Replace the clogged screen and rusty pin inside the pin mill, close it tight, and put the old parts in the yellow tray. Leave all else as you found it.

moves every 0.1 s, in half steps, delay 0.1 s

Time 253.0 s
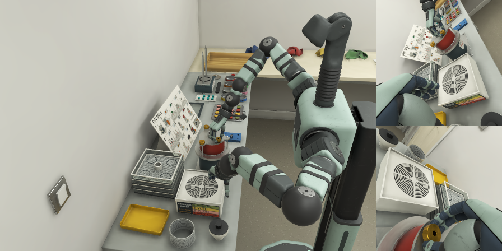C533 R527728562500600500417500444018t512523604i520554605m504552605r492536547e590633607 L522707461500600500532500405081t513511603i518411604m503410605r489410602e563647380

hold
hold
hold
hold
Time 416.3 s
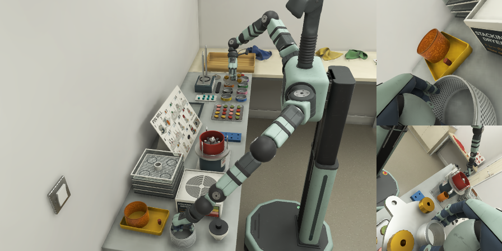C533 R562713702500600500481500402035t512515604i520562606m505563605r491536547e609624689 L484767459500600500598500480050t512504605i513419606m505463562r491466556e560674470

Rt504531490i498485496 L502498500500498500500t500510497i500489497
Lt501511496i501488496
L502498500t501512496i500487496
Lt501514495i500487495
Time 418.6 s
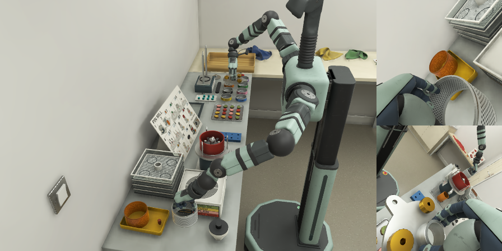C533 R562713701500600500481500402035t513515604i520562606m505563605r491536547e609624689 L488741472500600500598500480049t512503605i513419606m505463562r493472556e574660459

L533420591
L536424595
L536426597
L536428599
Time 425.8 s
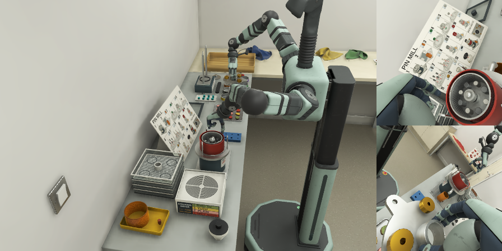C533 R562712701500600500481500402035t513515604i520562606m505563605r491536547e609624689 L526710555500600500565500424041t513498604i512424606m505463563r492466556e558638477

L531474429502576500500
L523484445500560500500
L514492462500540500500
L508498479500520500500
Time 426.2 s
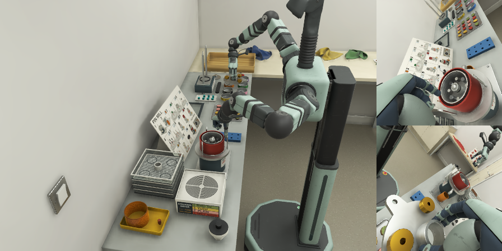C533 R562713702500600500481500402035t513515604i520562606m505563605r491536547e609624689 L530708545500600501534501406041t513498604i512424606m505463563r492466556e570647463

hold
hold
L504498498
hold
B499505500
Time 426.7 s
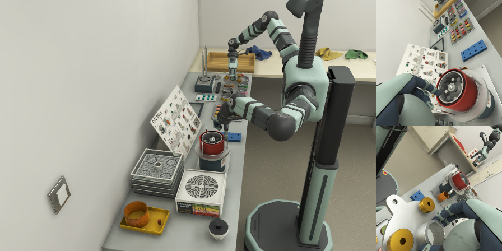C533 R562713702500600500481500402035t513515604i520562606m505563605r491536547e609624689 L530707544500600501531501405041t513498604i512424606m505463563r492466556e571647463

B498515500
B497527500
B496537500
Rt502531490 B495546500
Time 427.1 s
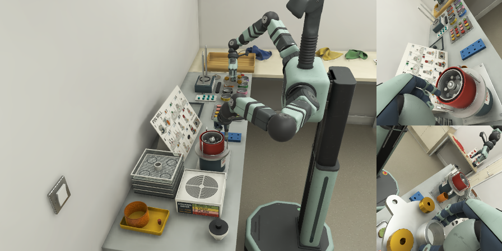C533 R562713696500600500480500402035t513515604i520562606m505563605r491536547e608624679 L530707538500600500531500405041t513498604i512424606m505463563r492466556e571648453

B494553500
B493559500
B492563500
B492566501
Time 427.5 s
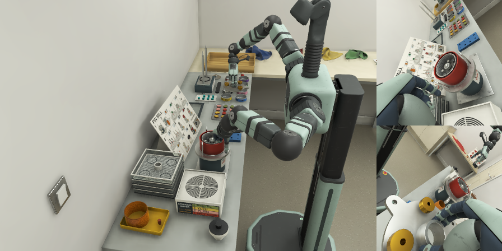C533 R560713671500600500481500402035t513515604i520562606m505563605r491536547e606624655 L528707514500600501532500405041t513498604i512424606m505463563r492466556e568647429

B492567501
B493565500
B493561500
B493556500
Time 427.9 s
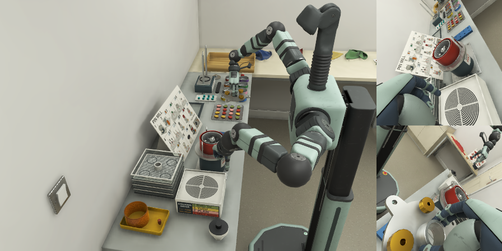C533 R557712643500600500481500402035t513515604i520562606m505563605r491536547e603624627 L525708486500600501532501405041t513498604i512424606m505463563r492466556e566647402

B494550500
B495542500
B496532500
B497521500
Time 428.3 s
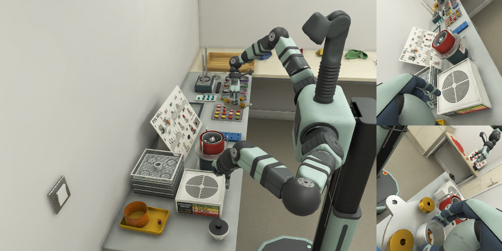C533 R556712623500600500481500402035t513515604i520562606m505563605r491536547e602624609 L524708465500600501532501405041t513498604i512424606m505463563r492466556e565647383

B499511500
hold
hold
hold
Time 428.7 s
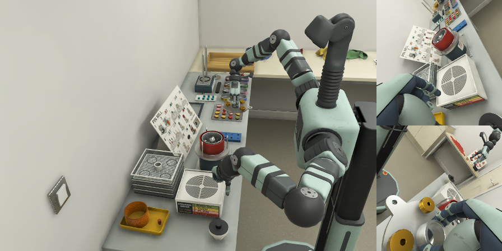C533 R555713619500600500481500402035t513515604i520562606m505563605r491536547e601625606 L523707462500600500532500405041t513498604i512424606m505463563r492466556e564647381

hold
hold
hold
hold
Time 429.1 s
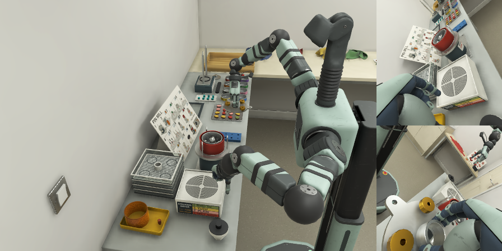C533 R555712619500600500481500402035t513515604i520562606m505563605r491536547e602624606 L524707462500600501532501405041t513498604i512424606m505463563r492466556e564647381

hold
hold
R493496487
R483494470
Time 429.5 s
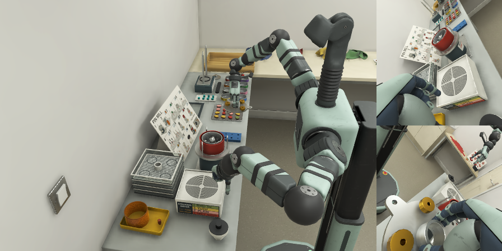C533 R555713619500600500481500402035t513515604i520562606m505563605r491536547e601624606 L523707462500600500532500405041t513498604i512424606m505463563r492466556e564647381

R469494447
R457494432500502498500
R450494425
R448494425
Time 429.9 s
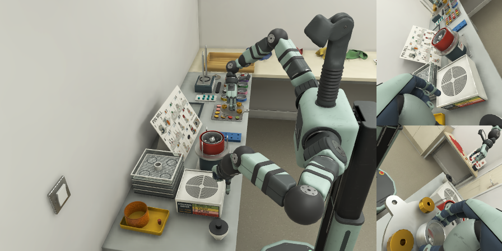C533 R546713606501600500480500402035t513515604i520562606m505563605r491536547e596622602 L523707462500600500532500405041t513498604i512424606m505463563r492466556e564647381

R448494423500502500500
R448494423
R448494423500502500500
R448496425
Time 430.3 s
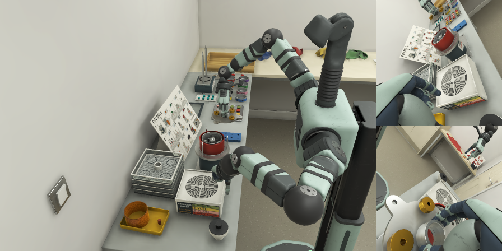C533 R536712592502600500479500402035t513515604i520562606m505563605r491536547e589620597 L523707462500600500532500405041t513498604i512424606m505463563r492466556e564647381

R448496425500502498500
R448498425
R451508430
R460520442
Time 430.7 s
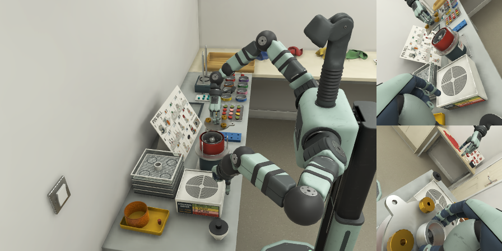C533 R525713576503600500478500402035t513515604i520562606m505563605r491536547e581622592 L523708462500600501532500405041t513498604i512424606m505463563r492466556e564647381

R479526466
R495526488
R504516500
R504504502
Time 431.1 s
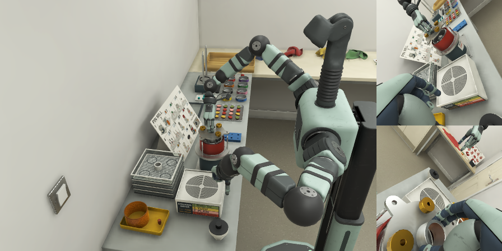C533 R520719570503600499478500402035t513515604i520562606m505563605r491536547e576626590 L523708462500600501532501405041t513498604i512424606m505463563r492466556e564647380

hold
hold
hold
R504496502500502500500
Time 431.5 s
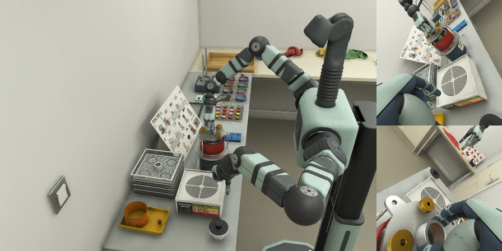C533 R520719570503600499478500402035t513515604i520562606m505563605r491536547e576626591 L523707462500600501532501405041t513498604i512424606m505463563r492466556e564647380

R506498503
R507498505
R507498505
R504500504
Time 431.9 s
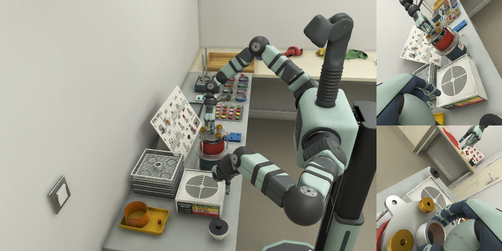C533 R521720571503600499477500403035t513515604i520562606m505563605r491536547e576626591 L523708462500600501532501405041t513498604i512424606m505463563r492466556e564647380

R502502502
R502504500
R502504498
R504502498
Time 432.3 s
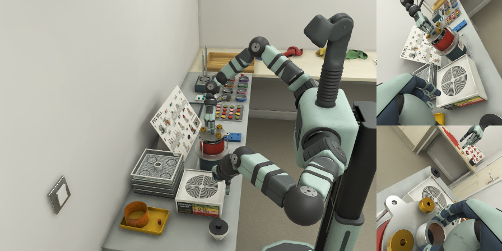C533 R521722571503600499477500403035t513515604i520562606m505563605r491536547e576627591 L523708462500600501532501405041t513498604i512424606m505463563r492466556e564647380

R504500500
R504500500
R502502500
R502502500
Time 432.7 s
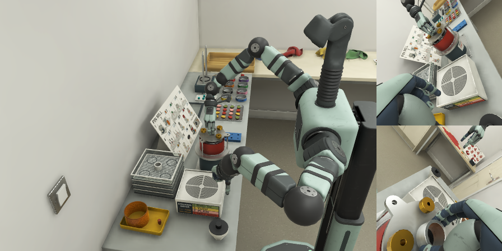C533 R521723571503600499477500403035t513515604i520562606m505563605r491536547e575627591 L523708462500600501532501405041t513498604i512424606m505463563r492466556e564647380

hold
R502500500
R504500500
R504502500
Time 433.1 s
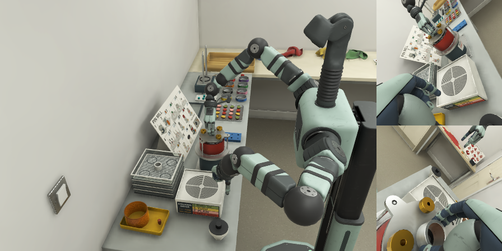C533 R521723571503600499477500403035t513515604i520562606m505563605r491536547e575628591 L523708462500600501532501405041t513498604i512424606m505463563r492466556e564647380

R504506500
R502508500
R502508500
R502506500
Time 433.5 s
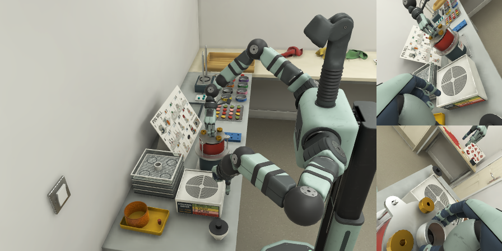C533 R521725571503600499477500403035t513515604i520562606m505563605r491536547e574629591 L523708462500600501532501405041t513498604i512424606m505463563r492466556e564647380

R502506500
R502506500
R504496500
hold
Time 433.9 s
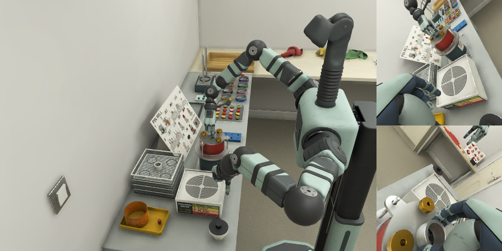C533 R521727571503600499477500403035t513515604i520562606m505563605r491536547e573630592 L523707462500600501532501405041t513498604i512424606m505463563r492466556e564647380

hold
hold
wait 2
R504496500500498500500
R506496499500496500500
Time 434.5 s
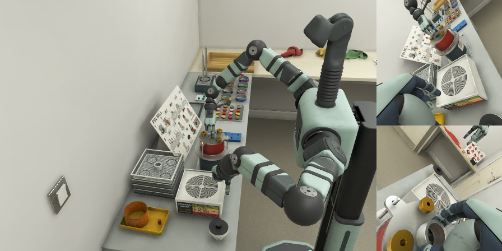C533 R521727571503600499477500403035t513515604i520562606m505563605r491536547e574630591 L523708462500600501532501405041t513498604i512424606m505463563r492466556e564647380

R504496502500498500500
R502496504500502500500
R500496502500506500500
R500496500500506500500
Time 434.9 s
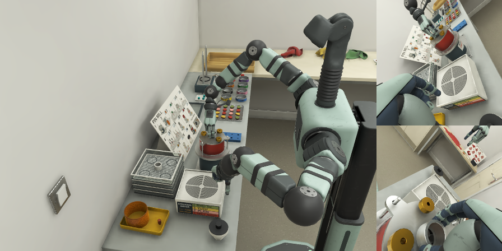C533 R521727571503600499477500403035t513515604i520562606m505563605r491536547e574630592 L523708462500600501532501405041t513498604i512424606m505463563r492466556e565647380

R500496498500502500500
R502496496500498500500
R504496498500496500500
R504496500
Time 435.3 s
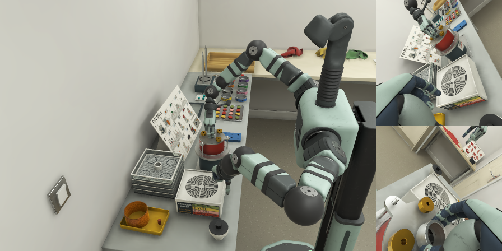C533 R521727571503600499476500403035t512515604i520562606m505563605r491536547e573630591 L523707462500600501532501405041t513498604i512424606m505463563r492466556e564647380

R504498502
hold
hold
hold
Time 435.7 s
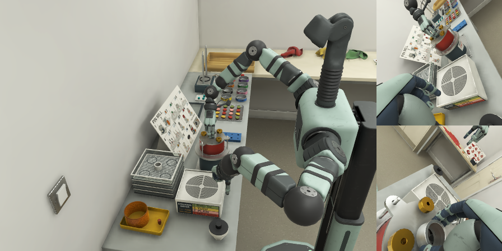C533 R521727571503600499477500403035t513515604i520562606m505563605r491536547e573630592 L523708462500600501532501405041t513498604i512424606m505463563r492466556e564647380

R502500500t502516496i499492498m500492498
Rt499500500i500499500m500499500
R504498500t500499500i500501500m500501500
hold
Rt500501500i500501500m500501500
R502496502t500500499i500501500m500501500
R502486500t500496500i500505500m500505500
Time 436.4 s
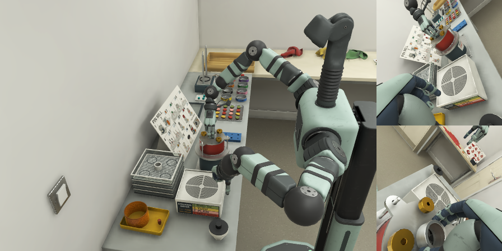C533 R521727571503600499477500403040t512512604i520564606m505565605r491536547e573630592 L523708462500600501532501405041t513498604i512424606m505463563r492466556e564647380

R504472500t500492500i500508500m500509500r500499504
R504462500t500494500i500506500r501498505
R498458500t500498500m500503500r501498506
R469472507500498504500m500499500r500499504
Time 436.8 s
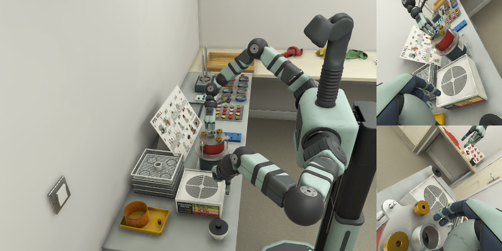C533 R521720571503600499477500403053t512506604i520571606m505573605r492534552e576626591 L524707462500600501532501405041t513498604i512424606m505463563r492466556e564647380

R441490514m500498500r500500503
R441504516502496504500r500500502
R459506512502496504500
R482502506r500500501
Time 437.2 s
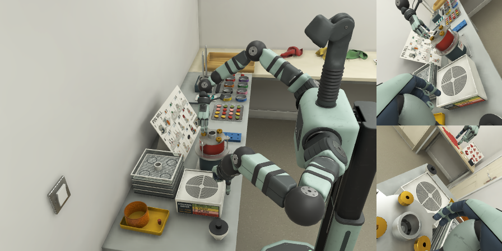C533 R509720574501600500480500402052t512507604i520571606m505572605r492534555e571633591 L523708462500600501532500405041t513498604i512424606m505463563r492466556e564647381

hold
hold
hold
R506508499t500502500i500499500m500498500
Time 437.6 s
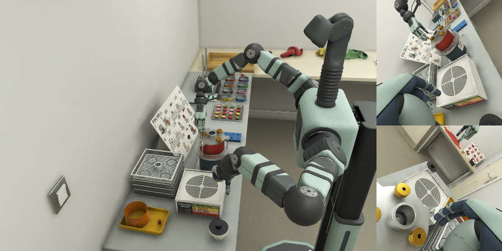C533 R509720574500600500480500402052t512507604i520571606m505572605r492534555e571633591 L524707462500600501532501405041t513498604i512424606m505463563r492466556e565647380

R510518501t500506500i500496500m500495500
R510524501m500495500
R508526501t500505500i500496500m500495500
R506524499t500504500i500495500m500496500
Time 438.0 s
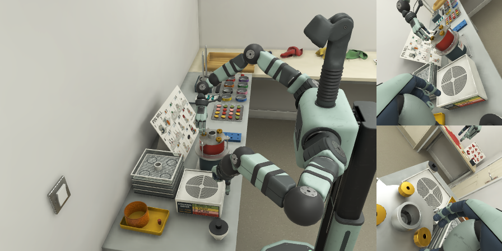C533 R510724574500600500480500402042t512512604i520567606m505566605r492534555e570635591 L523708462500600501532501405041t513498604i512424606m505463563r492466556e564647381

R504520500t501507499i499496499m500496499
R502512500t501500500i500499500m500499500
Rt500502500i500498500m500498500
Rt500499500i500499500m500500501
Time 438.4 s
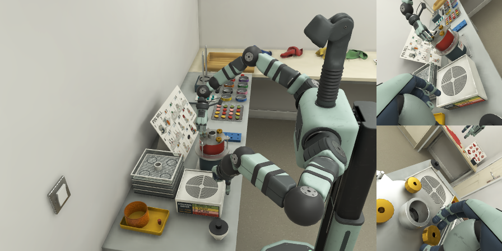C533 R510727574500600500480500402035t513516604i520563605m505563605r492534555e569637591 L523708462500600501532501405041t513498604i512424606m505463563r492466556e564647380

Ri500499500
Rt500501500i500498500m500498500
R504500500500498500500t500504501i500495500m500495500
Ri500495500m500494500
Rt500504500i500495500m500494500
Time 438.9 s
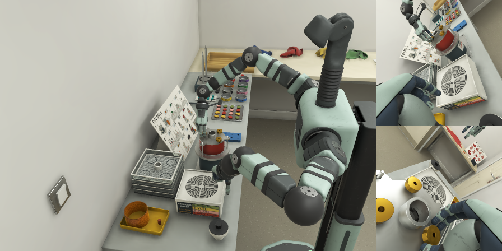C533 R511727574500600500481500402028t513519605i520559605m505559606r492534555e569637591 L523707462500600501532501405041t513498604i512424606m505463563r492466556e564647380

Rt500505500i500495500m500494500
Rt500505500i500495500m500494500
Rt499500500i500495500m500499500
R502498502t500505498i499498499m500497498
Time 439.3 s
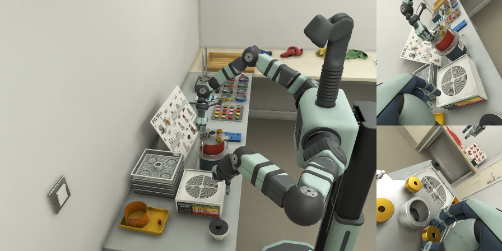C533 R511727574500600500481500402023t513519605i520554606m505555606r492534555e569637591 L523707462500600501532501405041t513498604i512424606m505463563r492466556e564647380

Rt501514496i499495498m500494497r500500498
Rt502522493i499493497m500491496
Ri499491497m500490496r500500497
Ri498490497
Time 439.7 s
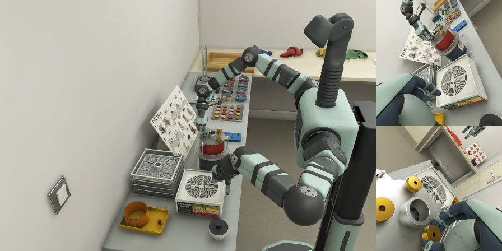C533 R510727574500600500481500402019t513522604i520555605m506554605r492534553e569637591 L523708462500600501532501405041t513498604i512424606m505463563r492466556e564647380

Ri498490497m499490496r500500498
Rr500500498
R502496500r500500498
R502484500
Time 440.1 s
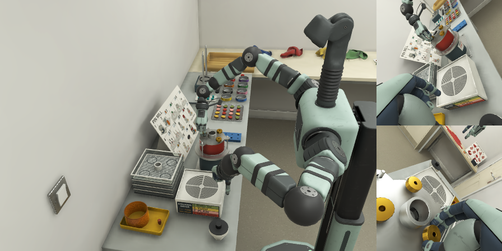C533 R510727574500600500481500402019t513522604i520555605m505554605r492534551e569637591 L523707462500600501532501405041t513498604i512424606m505463563r492466556e564647380

R502472500r500500498
R504468500500502500500
R504470498500498500500
R501476490500484500500r500501498
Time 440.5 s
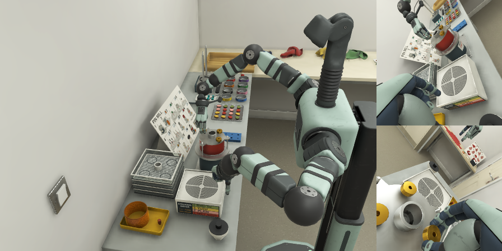C533 R511722574500600500481500402019t513522604i520555605m505554605r492534549e571634591 L523707462500600501532501405041t513498604i512424606m505463563r492466556e564647380

R498482480500464500500
R498490476500436500500
R498492476500412500500
R500496476500398500500r500501500
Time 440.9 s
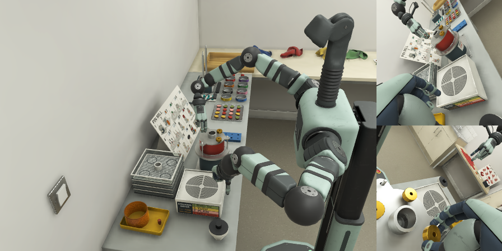C533 R510719570500600500523500403019t513522604i520555605m505554605r492535547e564639586 L523707462500600501532501405041t513498604i512424606m505463563r492466556e564647381

R500498476500396500500
R502498476500396498500
R502496476500396498500
R502498476500396498500e467532429
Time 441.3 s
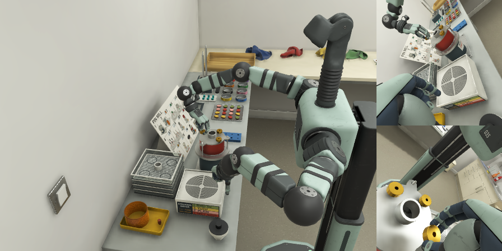C533 R509719565500600500584500445019t513522604i520555605m505554605r492536547e555652574 L523708462500600501532501405041t513498604i512424606m505463563r492466556e564647380

R502498476500396500500e474506422
R502496478500396500500e480498424
R502496478502400500500e485502429
R500498478502422500500e491506445
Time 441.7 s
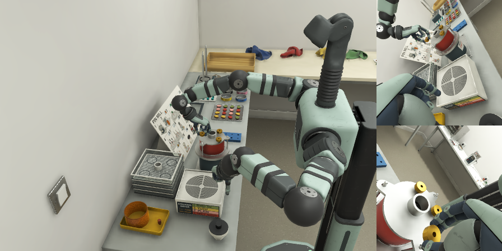C533 R508719560500600500599500517019t513522604i520555605m505554605r492536547e550652559 L523707461500600501532501405041t513498604i512424606m505463563r492466556e565647380

R500498482500450500500e492508461
R503500492500476500500
R504500500500492500500
hold
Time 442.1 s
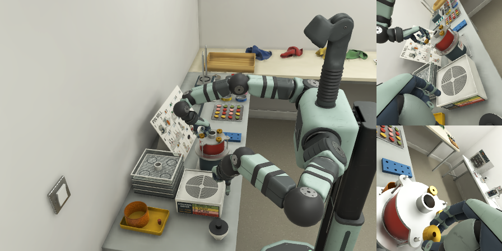C533 R508719557500600500592500540019t513522604i520555605m505554605r492536547e550652553 L523708462500600501532501405041t513498604i512424606m505463563r492466556e564647381

hold
hold
hold
R506498501
hold
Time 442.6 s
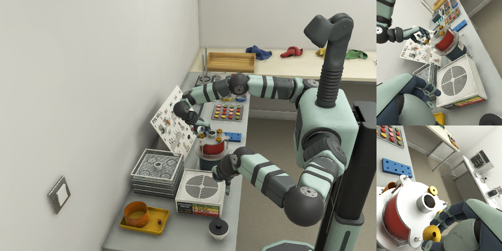C533 R508719557500600500592500540019t513522604i520555605m505554605r492536547e550652553 L523708462500600501532501405041t513498604i512424606m505463563r492466556e564647380

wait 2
R504500502
R502500502
R500502500
R502506500
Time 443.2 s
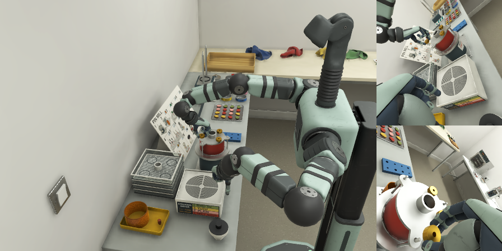C533 R508719557500600500592500540019t513522604i520555605m505554605r492536547e550652553 L523708462500600501532501405041t513498604i512424606m505463563r492466556e564647380

R504508502
R504508502
R504508502
R504510502
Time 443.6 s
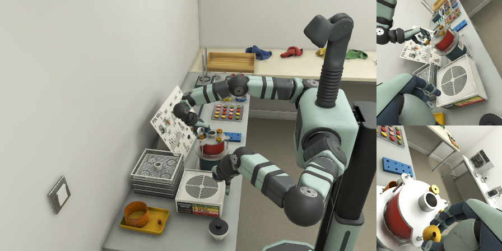C533 R508721557500600500592500540019t513522604i520555605m505554605r492536547e549654553 L523708462500600501532501405041t513498604i512424606m505463563r492466556e564647380

R504510502
R504510502
R504508502
hold
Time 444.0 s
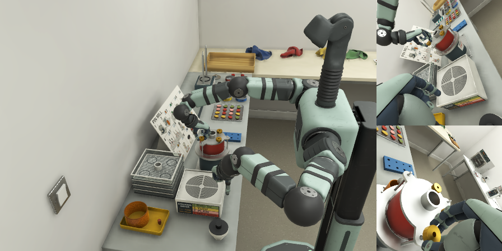C533 R508724557500600500592500540019t513522604i520555605m505554605r492536547e549656553 L523708462500600501532501405041t513498604i512424606m505463563r492466556e564647380

R504502502
R504502502
R504504502
R504504502
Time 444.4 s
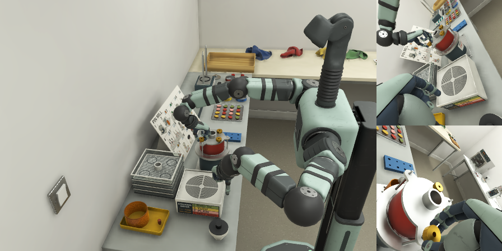C533 R508724557500600500592500540019t513522604i520555605m505554605r492536547e549657553 L523708462500600501532501405041t513498604i512424606m505463563r492466556e564647380

R506504501
R506504501
R504498502
hold
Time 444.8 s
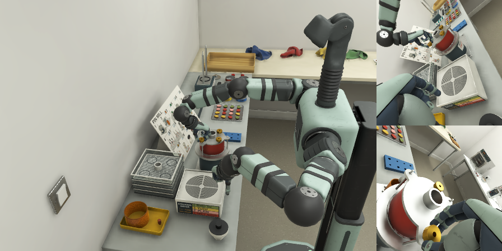C533 R508725557500600500592500540019t513522604i520554605m505554605r492536547e549657553 L523708461500600501532501405041t513498604i512424606m505463563r492466556e564647380

hold
hold
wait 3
R506498501
R506496501
